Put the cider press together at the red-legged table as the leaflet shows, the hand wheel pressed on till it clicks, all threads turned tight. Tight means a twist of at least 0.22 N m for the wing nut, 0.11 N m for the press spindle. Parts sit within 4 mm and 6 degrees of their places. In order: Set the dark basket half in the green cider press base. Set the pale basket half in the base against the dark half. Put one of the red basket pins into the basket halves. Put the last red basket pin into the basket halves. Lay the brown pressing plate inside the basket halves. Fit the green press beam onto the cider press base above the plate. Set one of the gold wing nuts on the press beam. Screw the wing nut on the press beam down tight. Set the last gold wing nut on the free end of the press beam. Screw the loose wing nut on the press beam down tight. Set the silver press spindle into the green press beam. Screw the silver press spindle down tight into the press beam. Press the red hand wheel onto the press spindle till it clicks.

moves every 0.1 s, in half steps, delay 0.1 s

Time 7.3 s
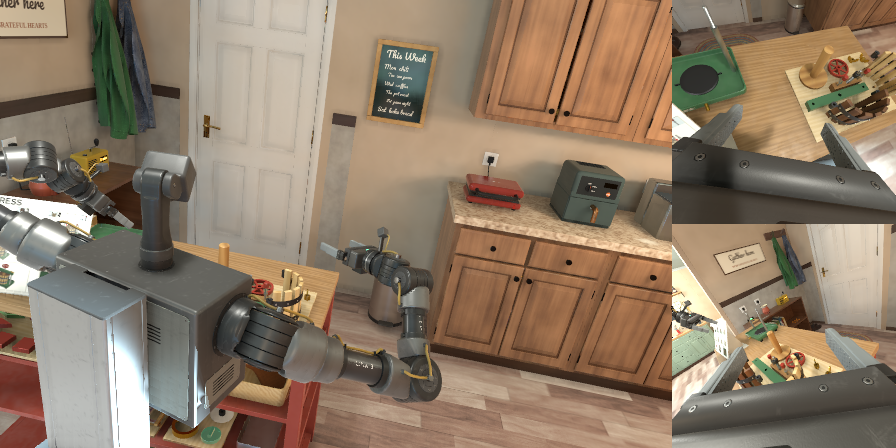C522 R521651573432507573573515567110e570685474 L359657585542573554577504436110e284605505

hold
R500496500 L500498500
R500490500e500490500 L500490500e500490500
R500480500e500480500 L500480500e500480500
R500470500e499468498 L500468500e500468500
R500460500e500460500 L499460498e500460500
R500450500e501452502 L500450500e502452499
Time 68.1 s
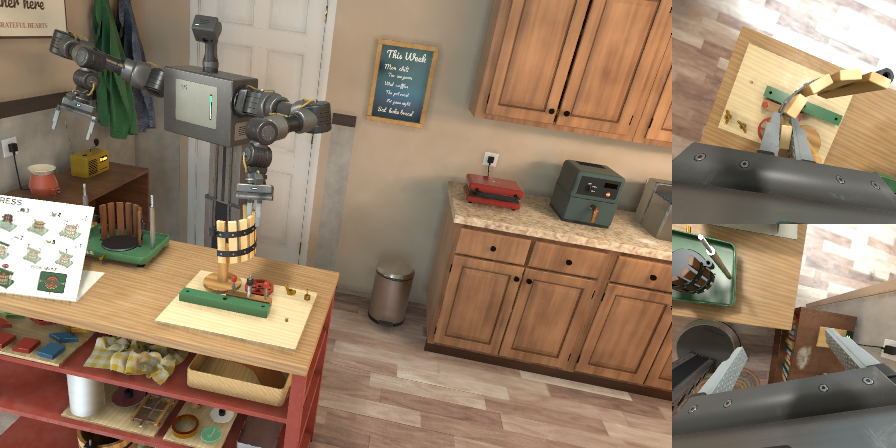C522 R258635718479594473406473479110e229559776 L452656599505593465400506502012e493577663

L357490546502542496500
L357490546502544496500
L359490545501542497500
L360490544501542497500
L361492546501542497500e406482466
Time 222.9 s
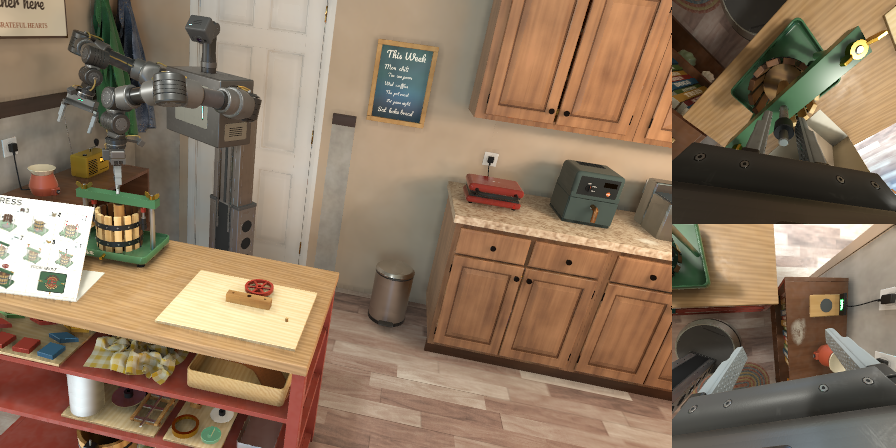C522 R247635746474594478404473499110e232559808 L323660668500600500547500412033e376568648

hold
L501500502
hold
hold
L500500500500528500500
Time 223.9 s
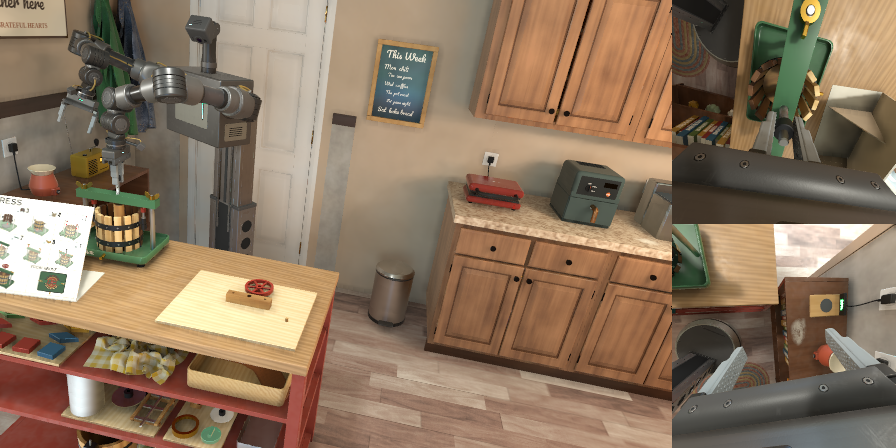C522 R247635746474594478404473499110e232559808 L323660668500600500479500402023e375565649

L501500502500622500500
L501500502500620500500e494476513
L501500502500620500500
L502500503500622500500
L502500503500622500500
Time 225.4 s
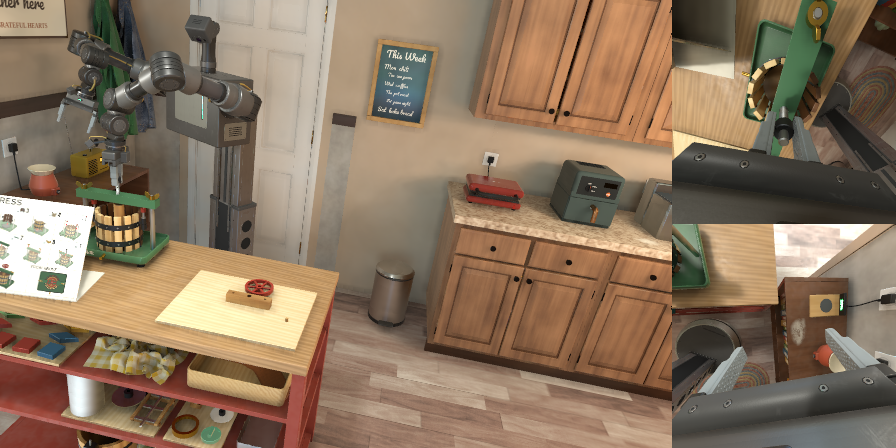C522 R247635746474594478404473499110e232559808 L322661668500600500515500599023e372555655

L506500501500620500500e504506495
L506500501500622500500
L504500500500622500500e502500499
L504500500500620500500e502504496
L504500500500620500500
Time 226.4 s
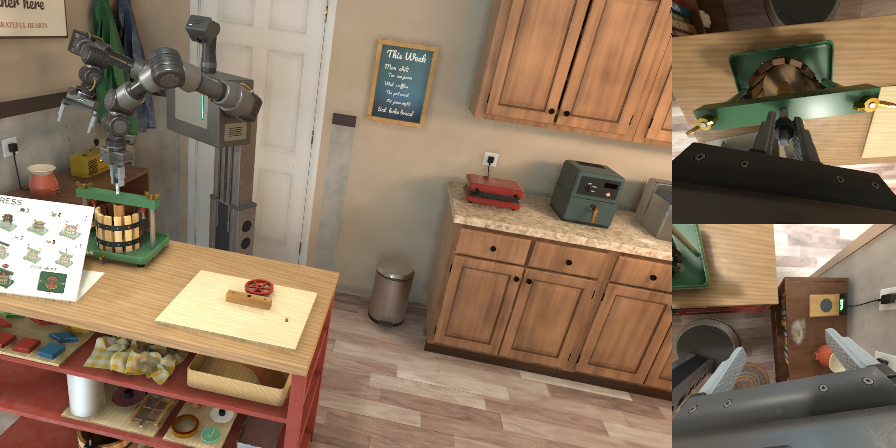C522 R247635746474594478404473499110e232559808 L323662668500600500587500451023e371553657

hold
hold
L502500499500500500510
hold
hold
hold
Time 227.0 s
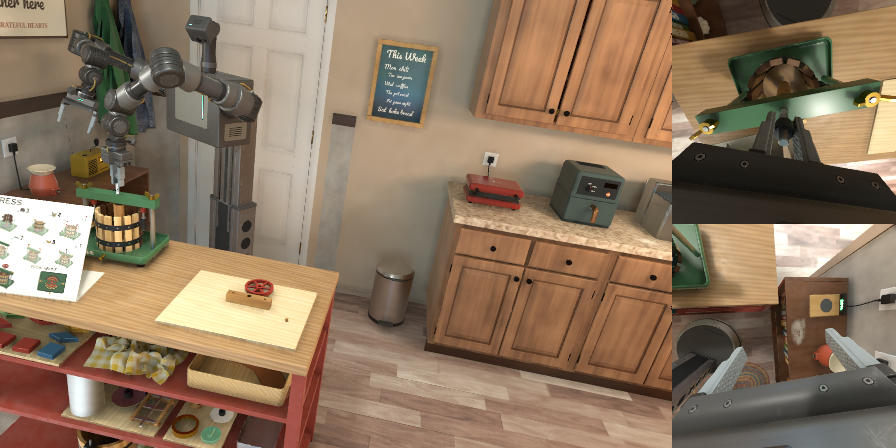C522 R247635746474594478404473499110e232559808 L323662668500600500586500449030e371553657

L500498500500490500500
L500498500500450500500
L500500500500408500500
L500500500500384500500
L500502500500380500500
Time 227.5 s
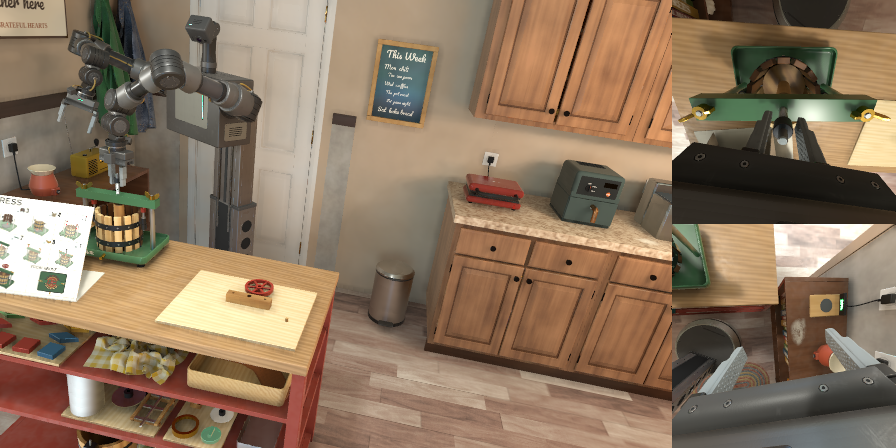C522 R247635746474594478404473499110e232559808 L323662668500600500597500477033e372555656

L500500500500380500500
L501500502500380500500e505518490
L501500502500380500500
L501500502500378500500
L500500500500378500500
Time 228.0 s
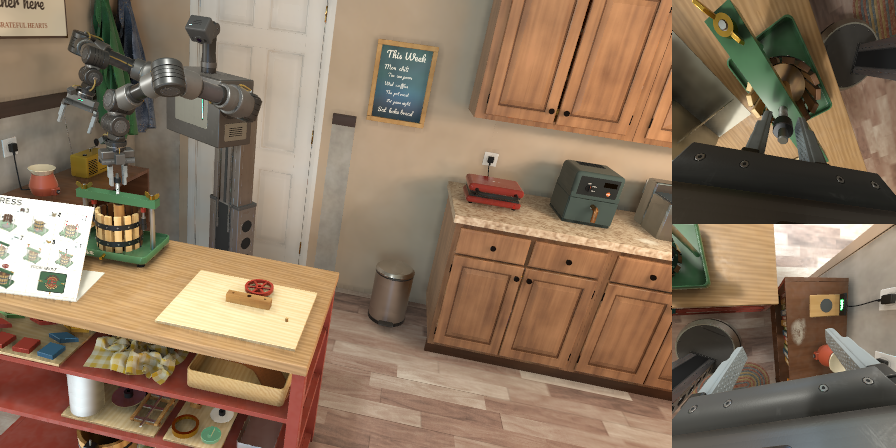C522 R247635746474594478404473499110e232559808 L323662668500600500571500571033e373560652

L499500498500378500500
L502500499500378500500
L500500500500380500500
L500500500500380500500e503518493
L501500502500380500500
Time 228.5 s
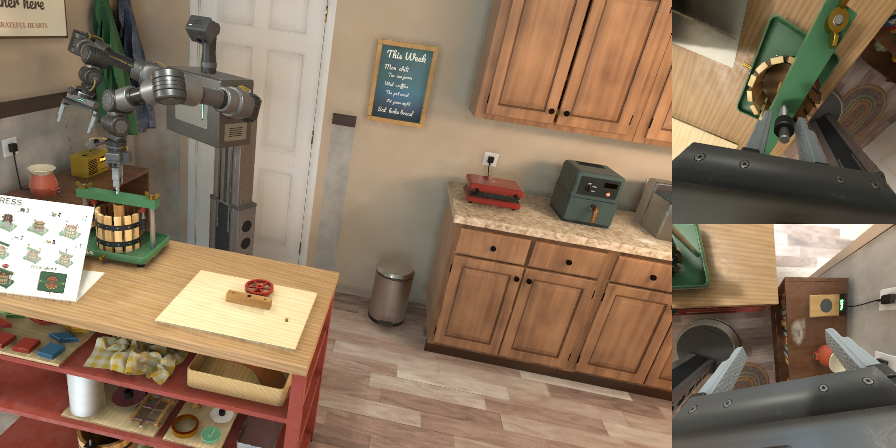C522 R247635746474594478404473499110e232559808 L323662668500600500476500597033e375567649

L501500502500378500500e501510497
L501500502500378500500e498500501
L500500500500380500500
L500500500502380499500e498498501
L500500500502378499500e498498501
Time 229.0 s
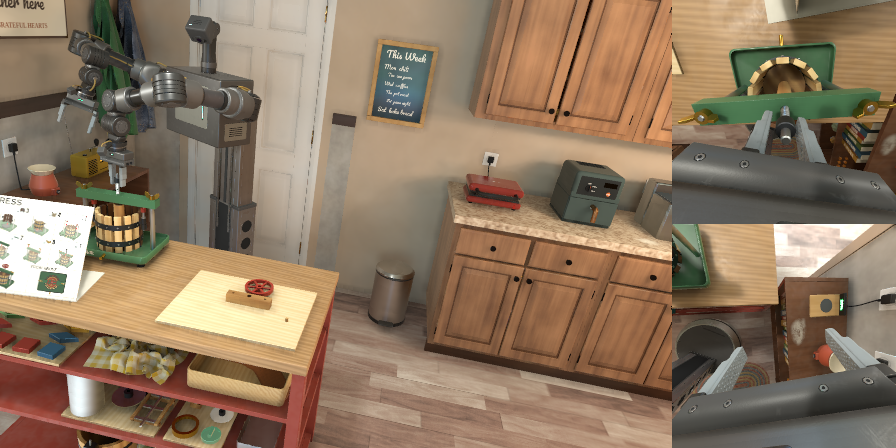C522 R247635746474594478404473499110e232559808 L323662668499600500405499530033e376569648

L500500500500378500500
L500500500499380498500e500500500
L502500499499378498500e500500500
L500498500500378500500e499494503
L501500502500380500500e502498499
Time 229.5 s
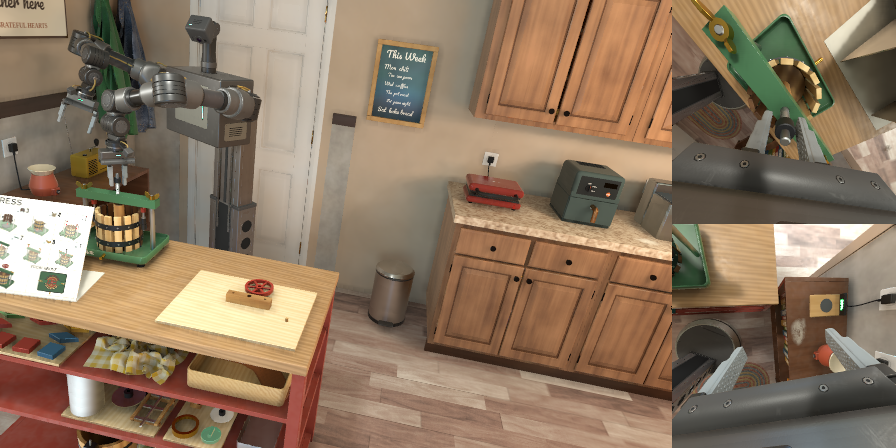C522 R247635746474594478404473499110e232559808 L323662668500600500425500434033e375569648

L500500500500380500500
L500500500500380500500e498498501
L500500500500378500500e498494504
L500498500500388500500
L503500501500428500500
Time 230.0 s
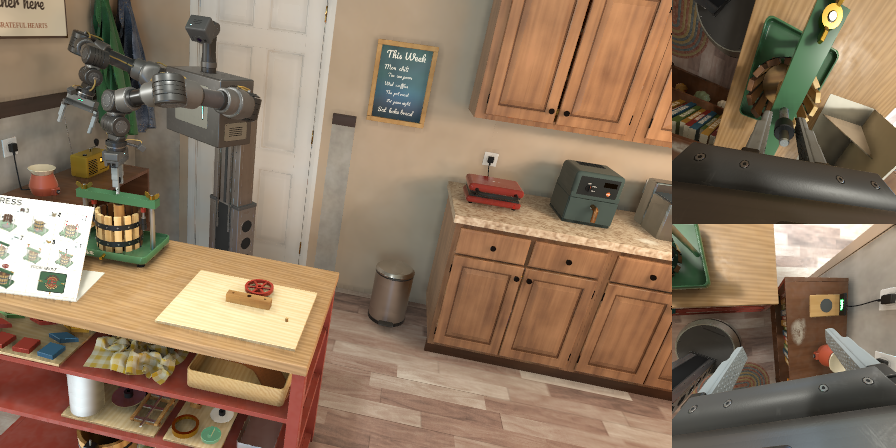C522 R247635746474594478404473499110e232559808 L323662668500600500517500401033e375569648

L502500499
L500500500
L500500500500500500467
hold
hold
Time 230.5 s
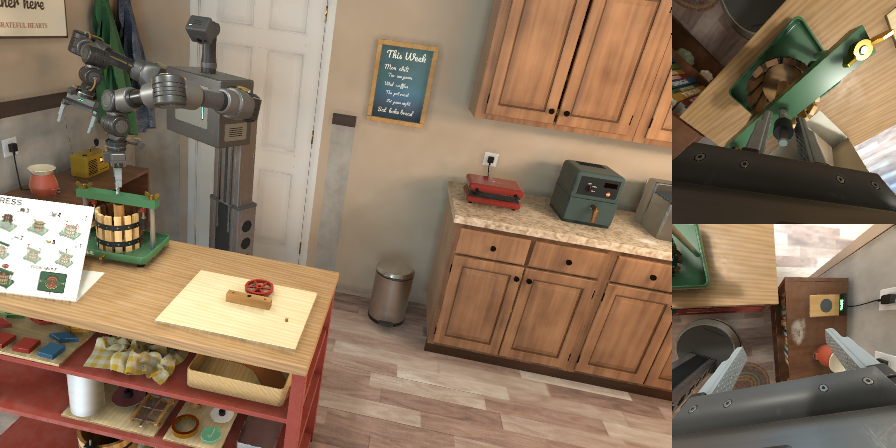C522 R247635746474594478404473499110e232559808 L323662668500600500547500412032e376570648

hold
L500500500500512500500
L500500500500552500500
L500500500500592500500e497480507
L500500500500618500500
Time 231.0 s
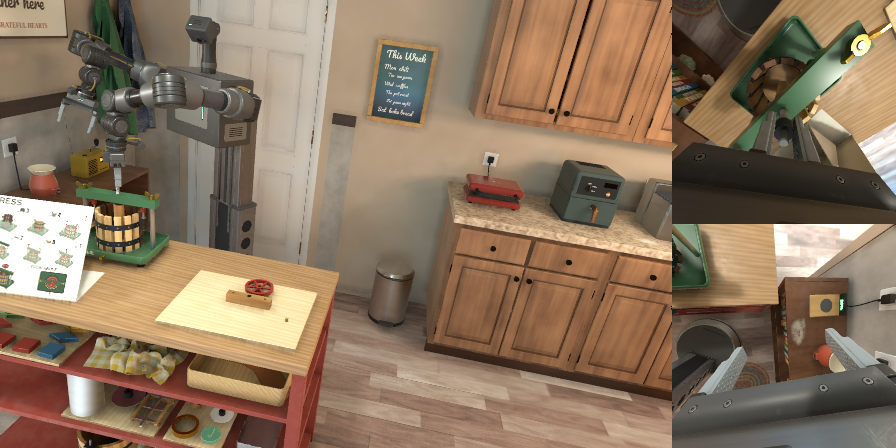C522 R247635746474594478404473499110e232559808 L323662668500600500536500407023e375570648

L500500500500624500500
L501500502500624500500e495476510
L499500503500624500500
L499500503500622500500
L500500504500624500500e491474515
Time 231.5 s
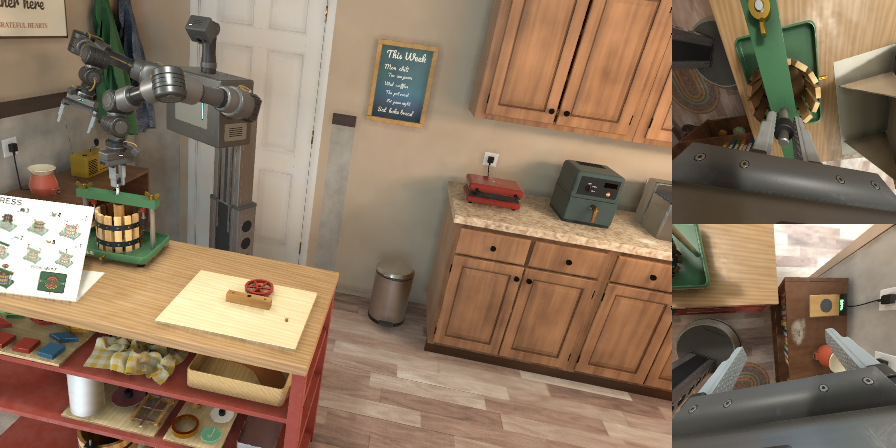C522 R247635746474594478404473499110e232559808 L323662668500600500440500420023e375564650

L502500503500624500500
L502500503500624500500
L502500503500624500500e489476516
L503500505500624500500
L503500505500624500500e496494505
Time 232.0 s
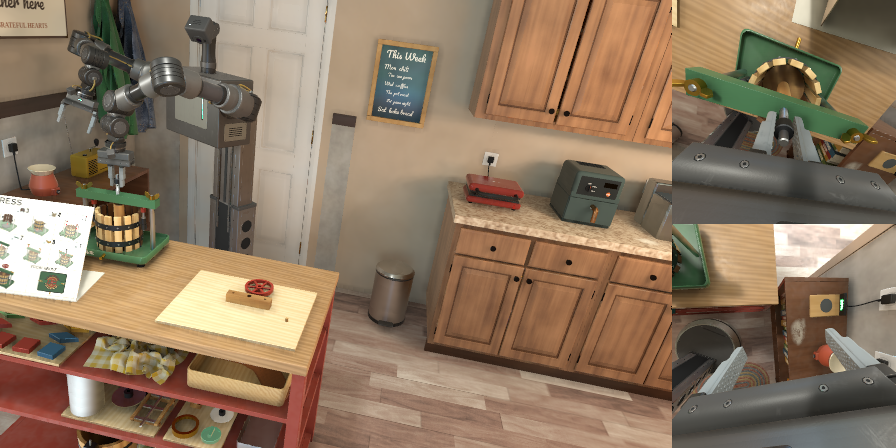C522 R247635746474594478404473499110e232559808 L322663668500600501401500512023e373558653

L505500504500624500500
L505500504500624500500e502506496
L505500504500622500500
L505500504500622500500e502506496
L506500501500624500500
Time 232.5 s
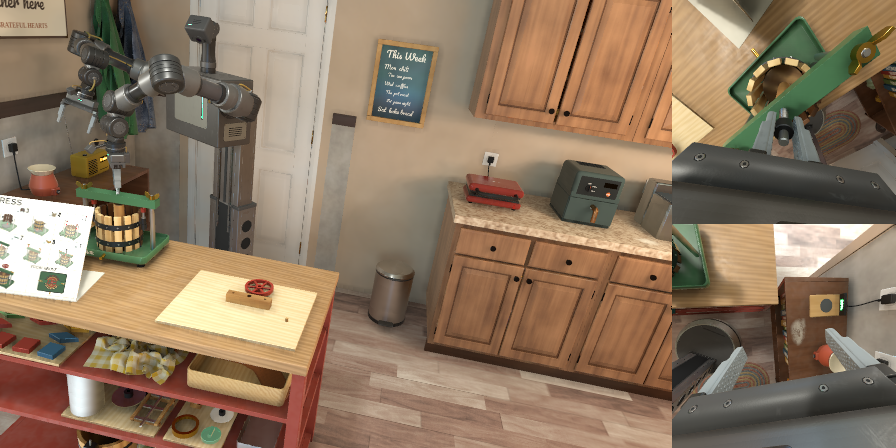C522 R247635746474594478404473499110e232559808 L322663668500600500460500592023e372557654

L506500501500624500500e504504495
L506500501500624500500
L506500501500624500500e504504495
L506500501500618500500
L504500500500598500500
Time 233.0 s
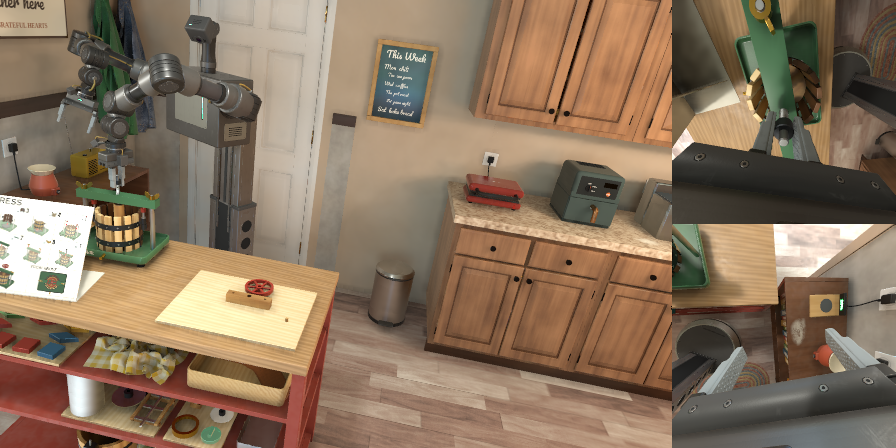C522 R247635746474594478404473499110e232559808 L322663668500600500559500581023e371557655

L504500500500576500500e501494502
L504500500500564500500e505508492
L504500500500562500500
L504500500500562500500
L503500498500556500500
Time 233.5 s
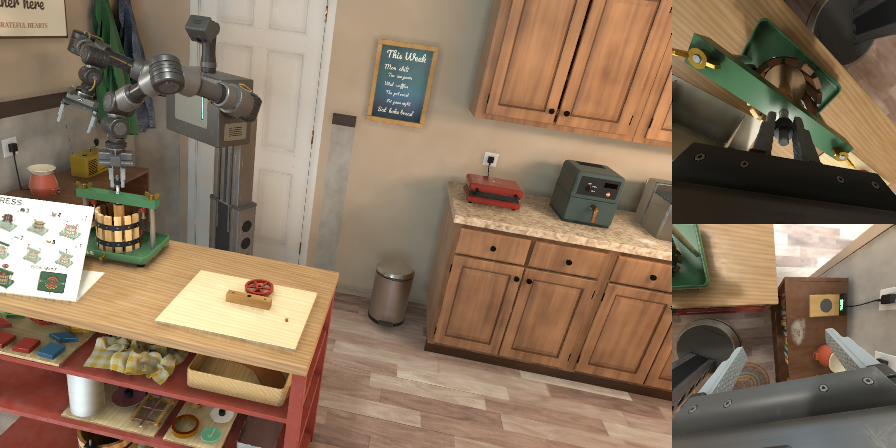C522 R247635746474594478404473499110e232559808 L322664668500600500597500525023e372558654

L503500498500536500500
L503500498500516500500
hold
hold
L503500501500502500521
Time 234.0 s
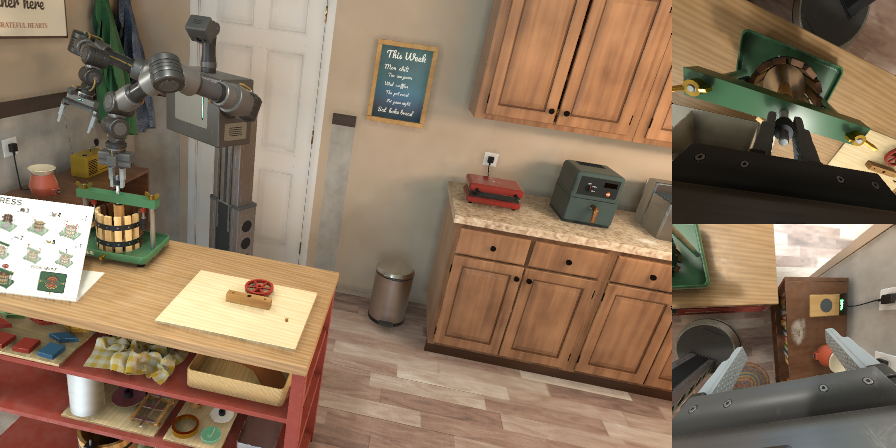C522 R247635746474594478404473499110e232559808 L322664668500600500600500499023e371557655

hold
hold
L502500499500500500500
hold
hold
hold
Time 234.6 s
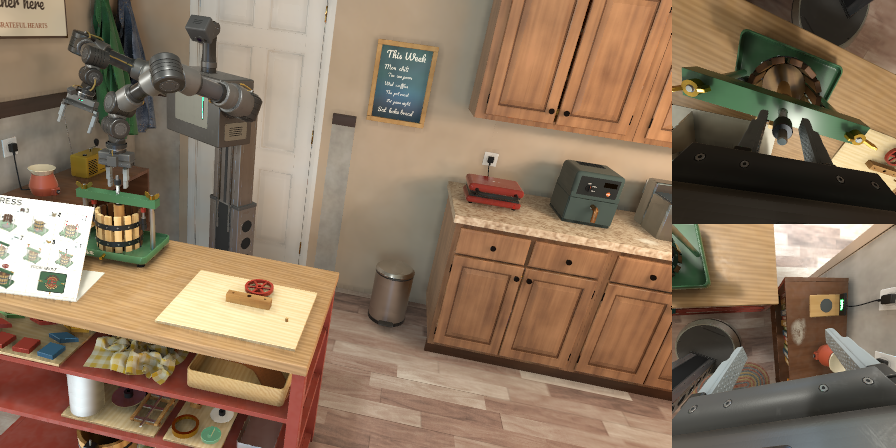C522 R247635746474594478404473499110e232559808 L323664668500600500600500499044e371557655

hold
L500496500
L501480502
L500460500
L502438499
L504422500
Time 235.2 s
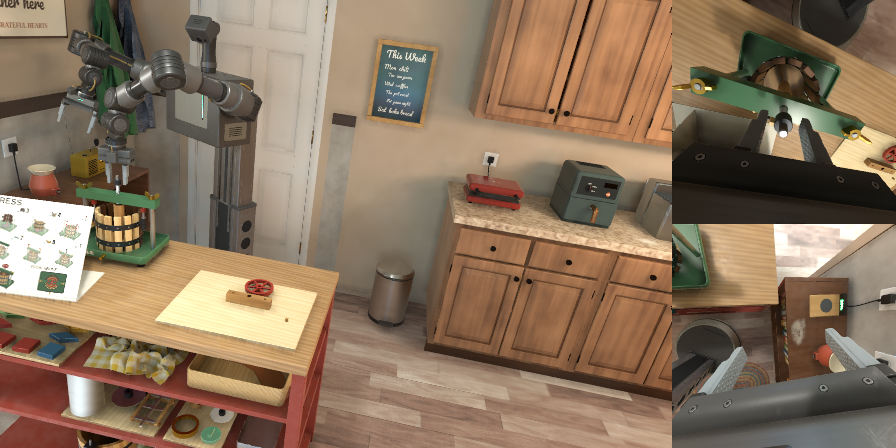C522 R247635746474594478404473499110e232559808 L323659668500600500600500499044e372554655

L511406498500496500500
L524402492498490504500
L549416481491478512500
L575442470486466523500
L593478461481456530500
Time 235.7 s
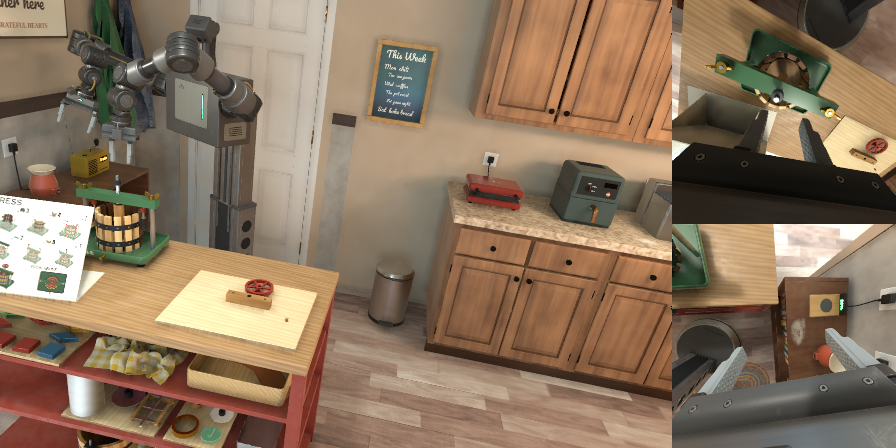C522 R247635746474594478404473499110e231559808 L329638666495600496599506508044e384540656

L600508457481448533540
L607534457487438529540
L612548461497430521540e591546453
L613558463504426514540e585560455
L612562464508424509537e584578453
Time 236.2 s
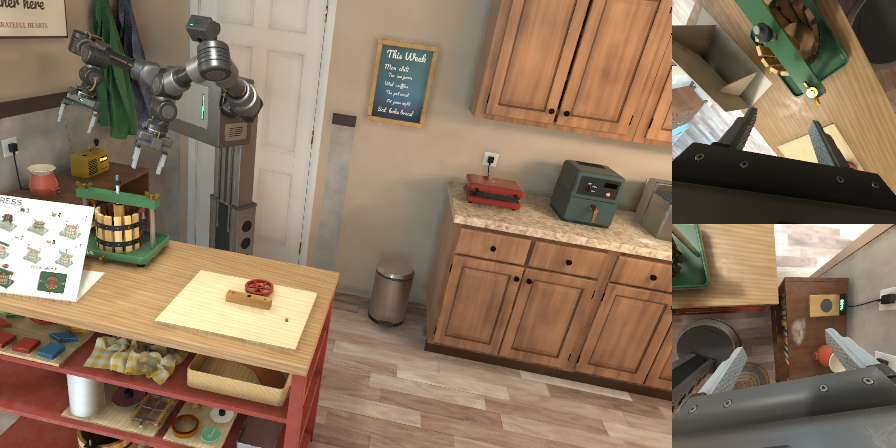C522 R247635746474594478404473499110e231559808 L355643656479595478580530553080e410542646

L610562465510424508500
L608562466511424510500
L605560468509424511500e586566482
L601558470506424510500e590572486
L599556469505424511500
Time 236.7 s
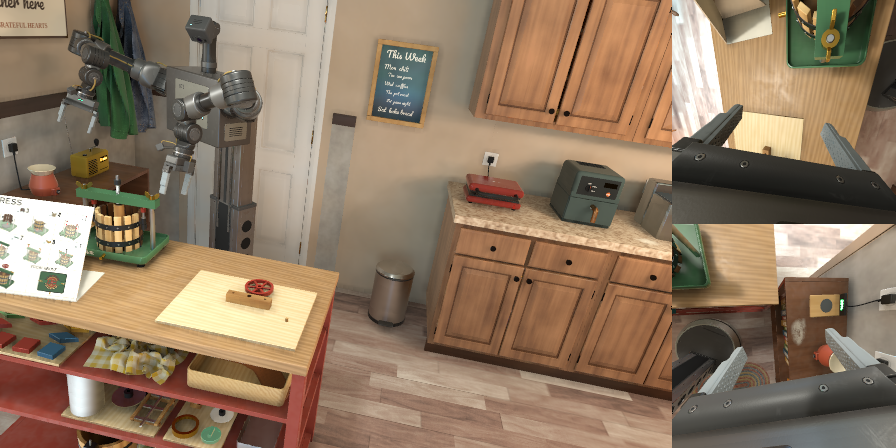C522 R247635746474594478404473499110e232559808 L381658648486596475528529592110e432559637

L599556469505424511500
L599556469505424511500
L600556468503424512500e605568522
L602558467502424511500e606566531
L605558468500424512500e608570541
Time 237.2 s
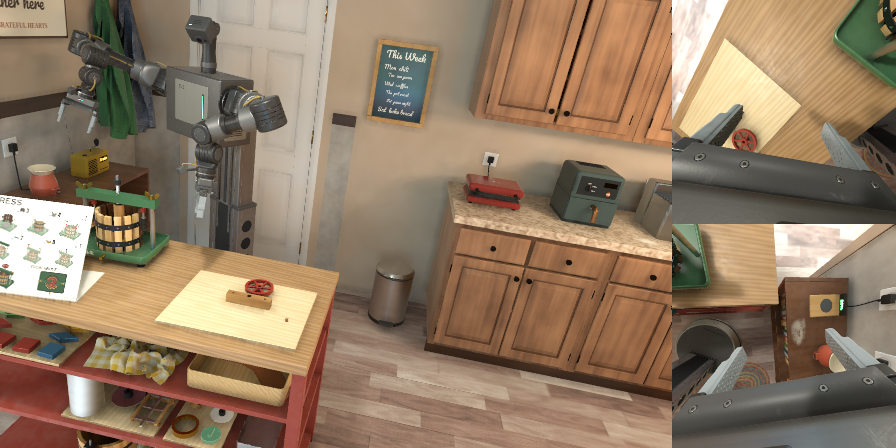C522 R247635746474594478404473499110e232559808 L405672640493596472464524590110e456575639

L605560468500426512500e604562551
L609560468498426513500e604556562
L613564466498426513500e594542564
L617568465497426514500e586532567
L614570464496432517500
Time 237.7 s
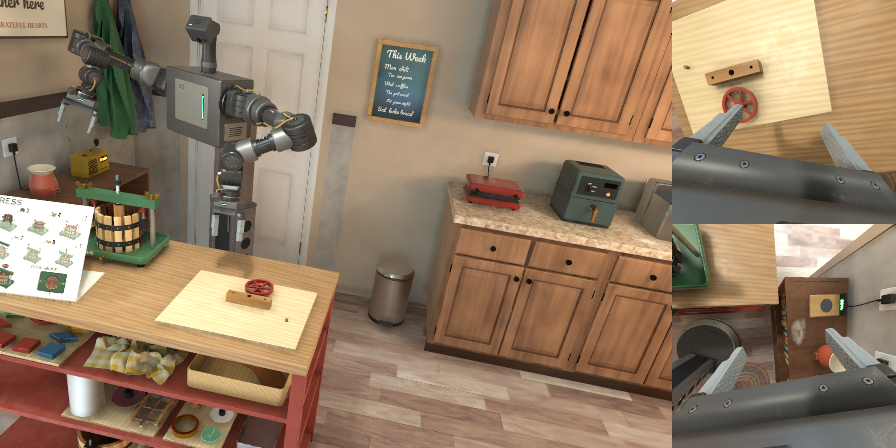C522 R247635746474594478404473499110e232559808 L431687632502596471415517550110e482590652

L613572466494440518500
L602572467494450520500
L588568471494460520500
L570562476494472518500
L551556480496482512500
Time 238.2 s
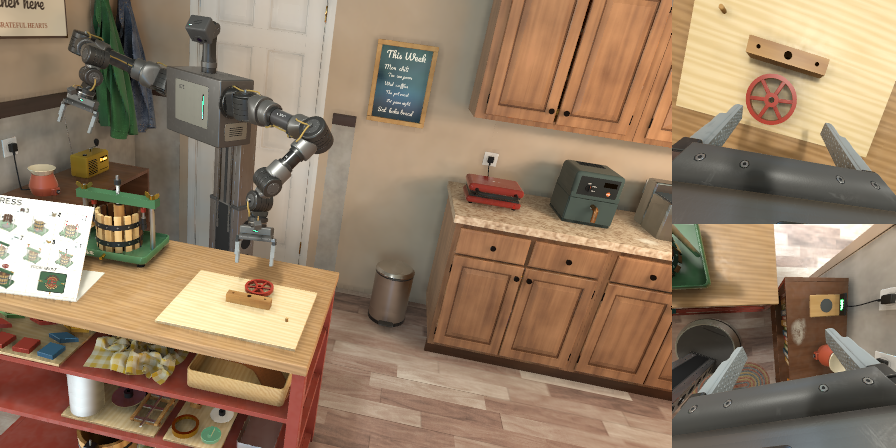C522 R247635746474594478404473499110e232559808 L457705624502595468400504507110e495593665

L528548488
L511538491499496503500
L501524494
L498514497
hold
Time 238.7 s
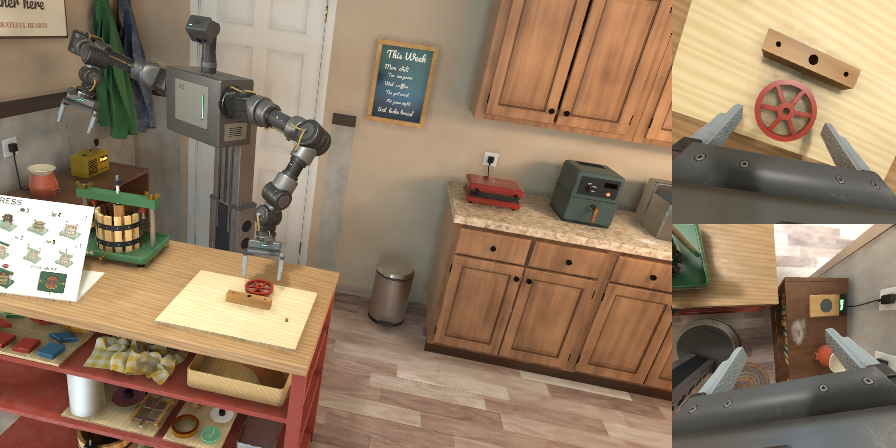C522 R247635746474594478404473499110e232559808 L462714621500594467400500500110e493595662

hold
hold
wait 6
L500502500
L501506497
L500510496500502500500
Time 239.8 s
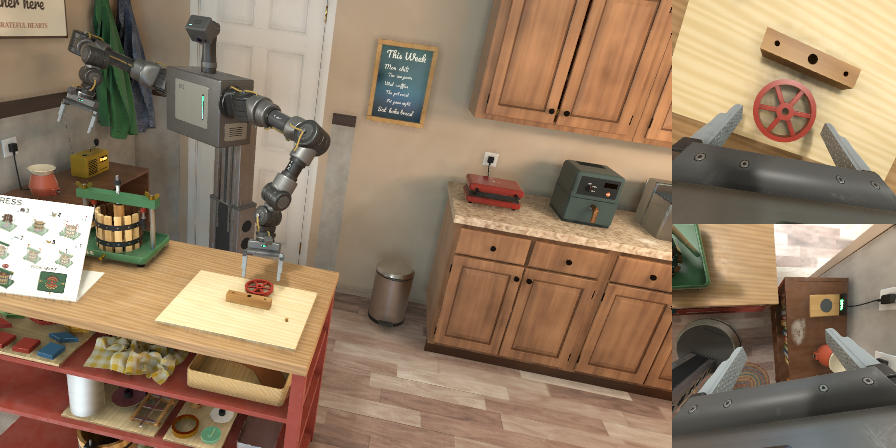C522 R247635746474594478404473499110e232559808 L462715621500594467400500501110e492596662

L497512495e494508499
L498512497
L501512497
L499510494
L500512496
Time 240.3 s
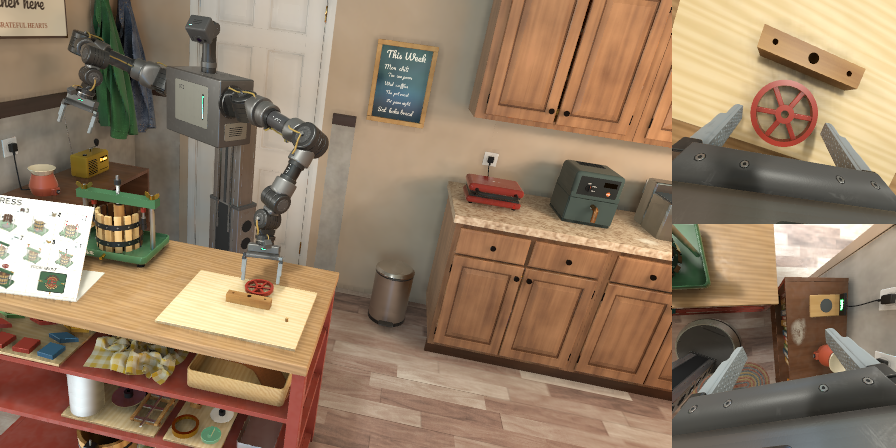C522 R247635746474594478404473499110e232559808 L462718620500594467400500501110e491598661

L498512497
L498510497
L500510496
L502512496
L501512497
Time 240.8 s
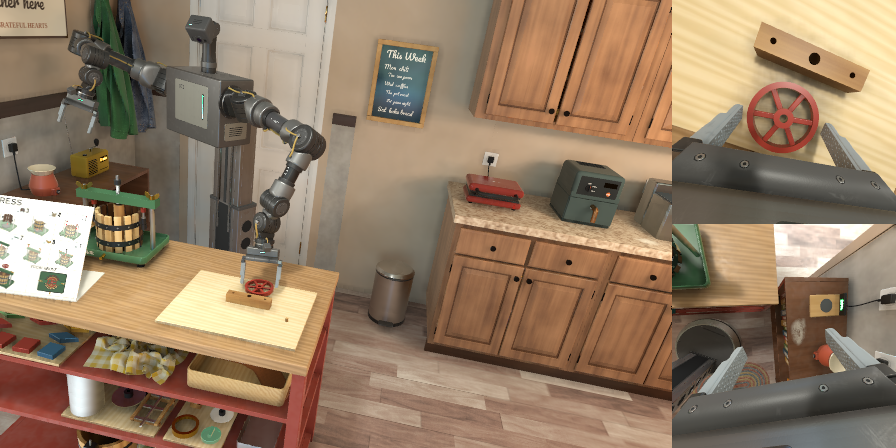C522 R247635746474594478404473499110e232559808 L462721619500594467400500501110e489599659

L500512496
L500512496
L500512496
L501510497
L501506497
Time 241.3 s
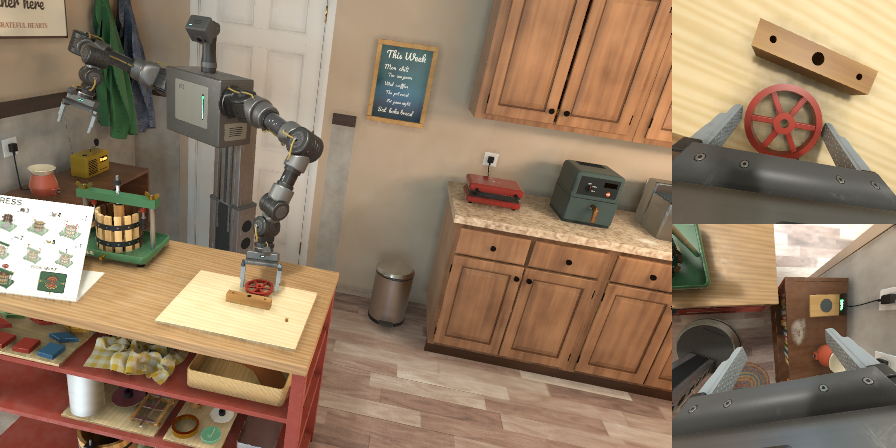C522 R247635746474594478404473499110e232559808 L462724618500594467400500501110e487601657

hold
hold
L500500500500500500472
hold
hold
hold
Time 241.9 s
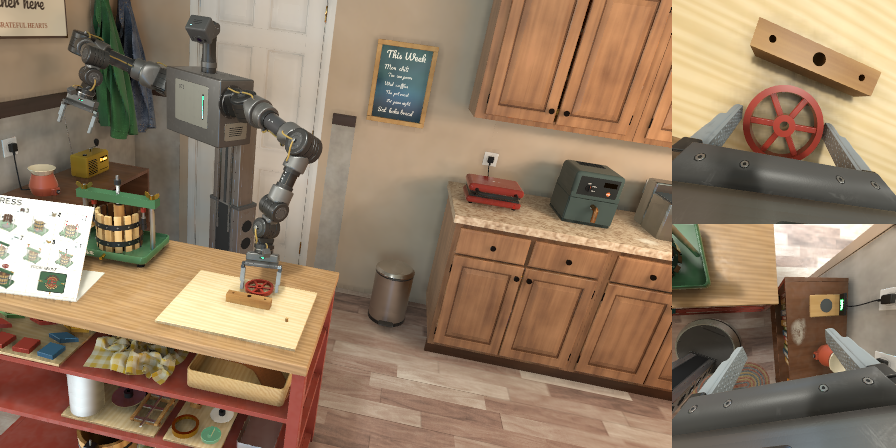C522 R247635746474594478404473499110e232559808 L462725618500594467400500501104e486602657

hold
hold
L498482501
L498460501
L495434503
L490416506500502500500
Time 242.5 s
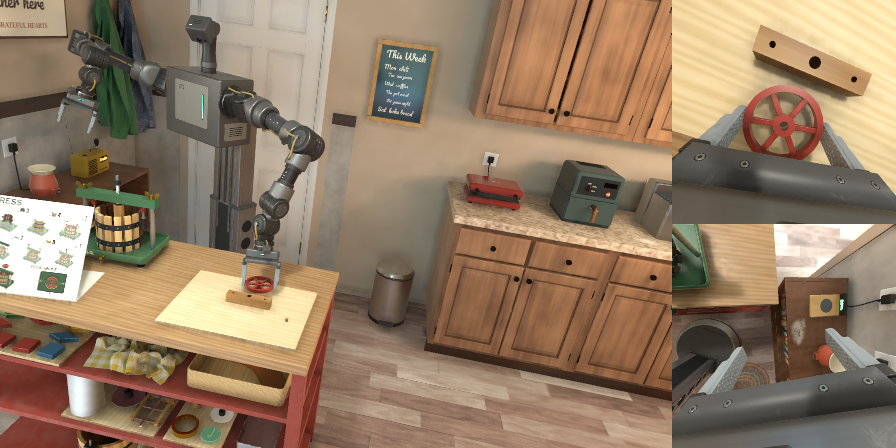C522 R247635745474594478404473499110e232559808 L462720618500594467400500501099e488600658

L472400512499504498500
L457390517500506496500
L433392525502510492500
L417396533504512488500
L399408539504518488500
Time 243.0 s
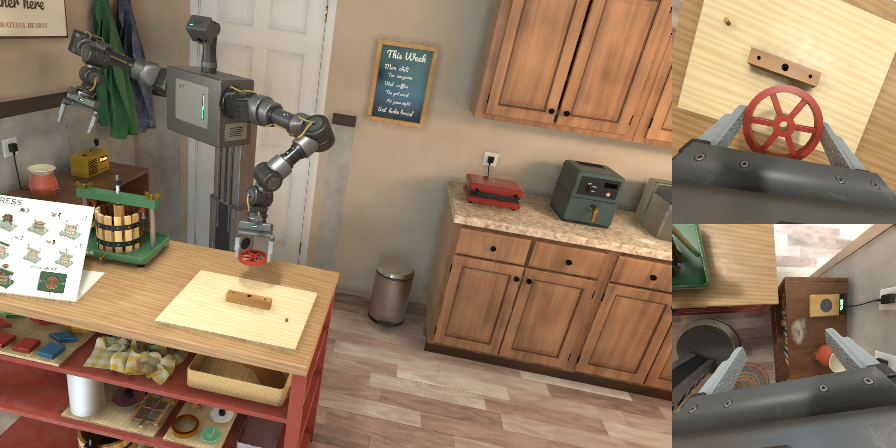C522 R248635746474594478404473499110e232559808 L452695622501595467400504507099e497592666

L391420541504522491500
L384432544503526493500
L377438545502530496500
L374442547503532498500e401486420
L371444549503536501500e384460419
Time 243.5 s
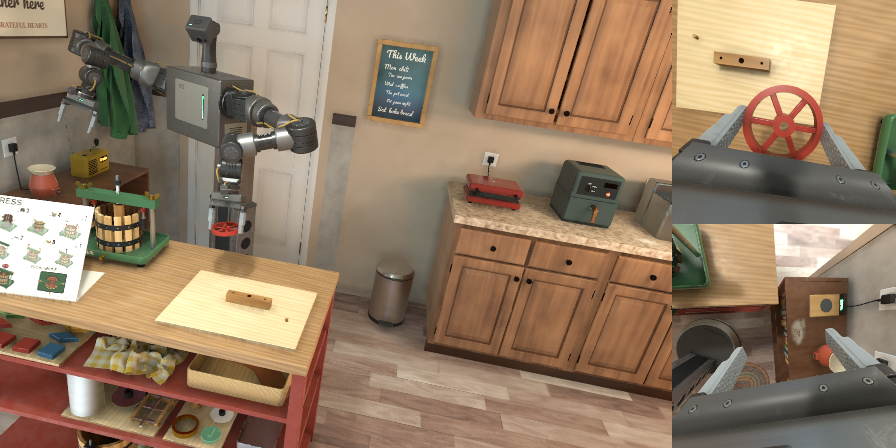C522 R247635746474594478404473499110e232559808 L425677633500595469404509527099e484592654

L369446551503538501500e368432427
L372448548503538501500e361414438
L371442549503538501500e347394454
L373444550501538502500e350400471
L374444552500538500500e356418483
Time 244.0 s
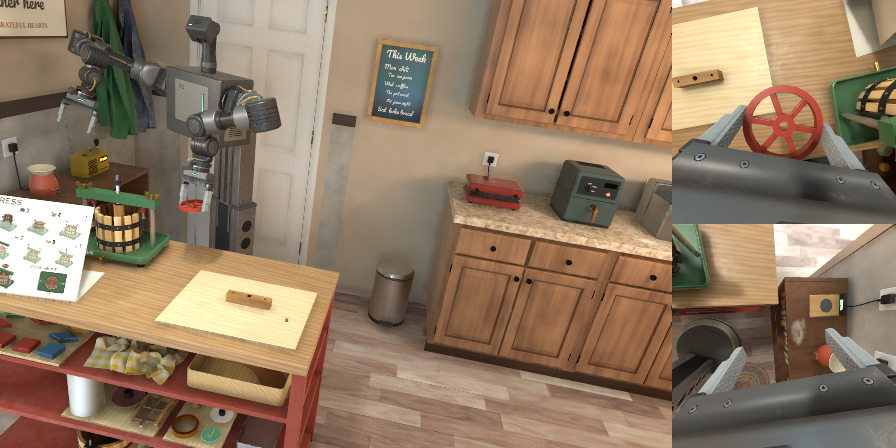C522 R247635746474594478404473499110e232559808 L394664644490595472417508555099e453576638

L374446552501538502500e367440498
L374446552501538502500e379444506
L373446550501536502500e388450513
L376446551500534504500e398454521
L376448551501532506500e408458526
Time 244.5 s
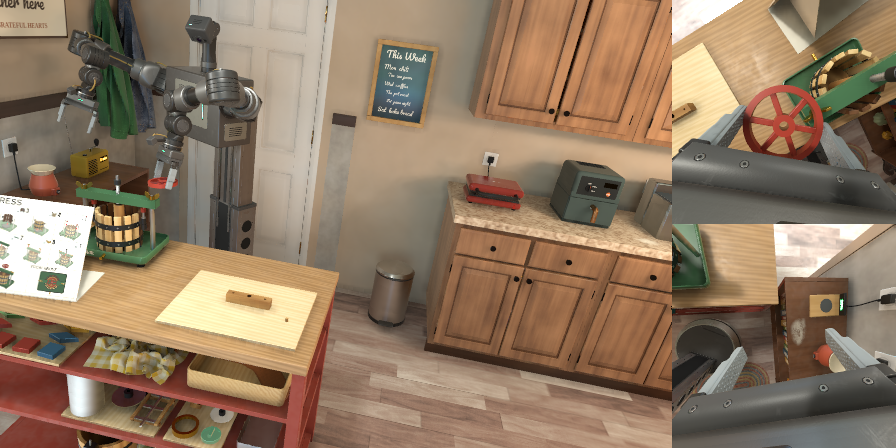C522 R247635746474594478404473499110e232559808 L363651656481595477438507578099e420560637

L381454548504528507500
L386460547507526507500
L397468543505522509500
L410480537504518507500
L432500528503512505500
